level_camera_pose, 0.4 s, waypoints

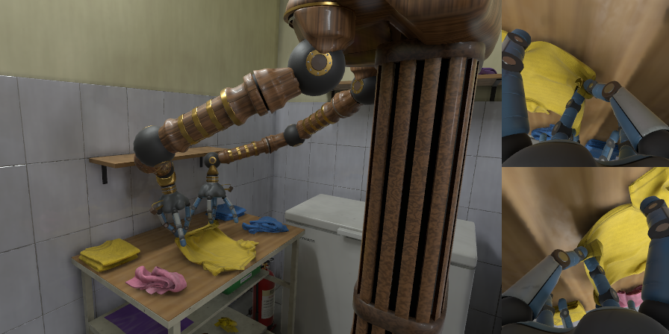R -172 495 1333, 2 98 -20, -10 -20 -98, 0, tips 0 -9 181, 116 0 177, -1 11 180, -124 0 174. L -288 493 1172, 20 98 5, -92 20 -34, 2, tips 0 9 181, 115 0 177, -2 -12 181, -116 0 177. Base. Camera 592, 0 17 98, 100 -3 0
R457624583502598480490480402000t500500500i500500500m500500500r500500500 L428623543520598505408520466002t500500500i500500500m500500500r500500500 B500500500

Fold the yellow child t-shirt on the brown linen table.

R451624588497599483493483402000t500512494i501500500m501486493r495500497 L422624548514599508407516467000t500489494m502515492
